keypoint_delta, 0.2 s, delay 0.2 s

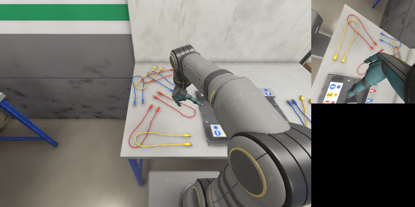R 131 437 363, 65 74 -18, -61 65 46, 60, tips 13 -11 103, 13 88 104, 6 36 63. Base. Head 0 50. Camera 650, 0 77 64, 100 0 0

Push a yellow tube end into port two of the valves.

R498551452515488642521488471t500500500i500501500m500500500 B500500500
